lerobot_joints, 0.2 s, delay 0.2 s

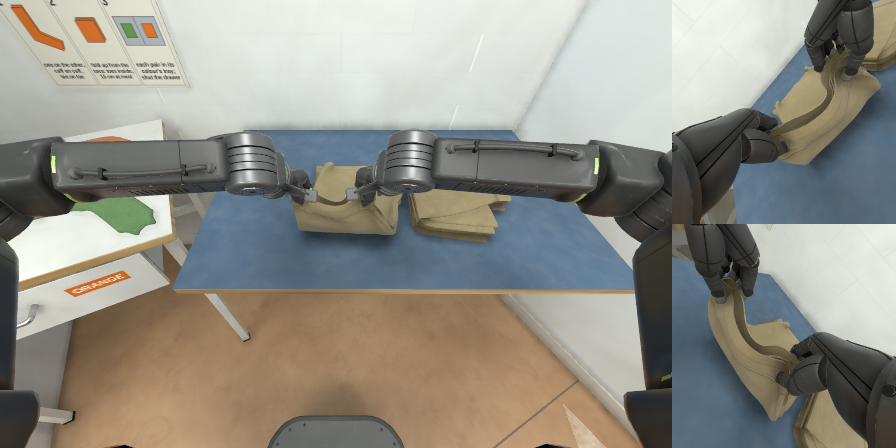R joints 95 38 -95 116 55 -70 71, 518 -61 160, 4 1 -100, 97 26 4, 1, tips 16 42 101, 17 57 105, 3 55 104, -10 50 102, -23 53 92. L joints 98 41 -99 119 56 -69 73, 512 74 161, 4 -1 -100, -97 23 -4, 0, tips 14 -50 100, 20 -61 105, 3 -59 105, -10 -57 102, -23 -58 92. Torso joints 652. Base. Head 0 49. Camera 132 0 539, 66 0 -75, 0 -100 0
{"right_j1.pos": 95.0, "right_j2.pos": 38.4, "right_j3.pos": -95.3, "right_j4.pos": 116.5, "right_j5.pos": 55.5, "right_j6.pos": -70.2, "right_j7.pos": 70.7, "right_grip.pos": 1, "right_thumb_x.pos": 16.2, "right_thumb_y.pos": 42.4, "right_thumb_z.pos": 101.1, "right_index_x.pos": 16.8, "right_index_y.pos": 56.9, "right_index_z.pos": 105.3, "right_middle_x.pos": 3.0, "right_middle_y.pos": 54.8, "right_middle_z.pos": 104.3, "right_ring_x.pos": -10.2, "right_ring_y.pos": 50.2, "right_ring_z.pos": 101.7, "right_little_x.pos": -23.4, "right_little_y.pos": 53.3, "right_little_z.pos": 91.9, "left_j1.pos": 98.2, "left_j2.pos": 40.6, "left_j3.pos": -98.7, "left_j4.pos": 118.9, "left_j5.pos": 56.1, "left_j6.pos": -69.1, "left_j7.pos": 73.4, "left_grip.pos": 0, "left_thumb_x.pos": 14.1, "left_thumb_y.pos": -50.4, "left_thumb_z.pos": 100.2, "left_index_x.pos": 20.3, "left_index_y.pos": -61.4, "left_index_z.pos": 105.1, "left_middle_x.pos": 2.9, "left_middle_y.pos": -59.3, "left_middle_z.pos": 104.7, "left_ring_x.pos": -10.3, "left_ring_y.pos": -56.5, "left_ring_z.pos": 102.4, "left_little_x.pos": -23.1, "left_little_y.pos": -58.1, "left_little_z.pos": 92.0, "t1.pos": 651.5, "forward.pos": 0.0, "left.pos": 0.0, "turn_left.pos": 0.0, "pan.pos": -0.1, "tilt.pos": 48.6}

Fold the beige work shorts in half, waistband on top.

{"right_j1.pos": 96.6, "right_j2.pos": 35.5, "right_j3.pos": -93.4, "right_j4.pos": 107.2, "right_j5.pos": 62.6, "right_j6.pos": -69.7, "right_j7.pos": 62.9, "right_grip.pos": 0, "right_thumb_x.pos": 15.6, "right_thumb_y.pos": 53.7, "right_thumb_z.pos": 94.9, "right_index_x.pos": 16.7, "right_index_y.pos": 44.7, "right_index_z.pos": 101.4, "right_middle_x.pos": 3.5, "right_middle_y.pos": 50.9, "right_middle_z.pos": 103.1, "right_ring_x.pos": -10.2, "right_ring_y.pos": 49.0, "right_ring_z.pos": 101.7, "right_little_x.pos": -23.4, "right_little_y.pos": 53.3, "right_little_z.pos": 91.9, "left_j1.pos": 99.8, "left_j2.pos": 37.8, "left_j3.pos": -96.8, "left_j4.pos": 109.7, "left_j5.pos": 63.8, "left_j6.pos": -68.6, "left_j7.pos": 65.3, "left_grip.pos": 0, "left_thumb_x.pos": 19.5, "left_thumb_y.pos": -79.4, "left_thumb_z.pos": 76.0, "left_index_x.pos": 16.8, "left_index_y.pos": -37.7, "left_index_z.pos": 97.5, "left_middle_x.pos": 3.7, "left_middle_y.pos": -49.2, "left_middle_z.pos": 101.3, "left_ring_x.pos": -10.3, "left_ring_y.pos": -56.7, "left_ring_z.pos": 102.4, "left_little_x.pos": -23.1, "left_little_y.pos": -58.0, "left_little_z.pos": 91.9, "t1.pos": 651.5, "forward.pos": 0.0, "left.pos": 0.0, "turn_left.pos": 0.0, "pan.pos": -0.1, "tilt.pos": 48.6}
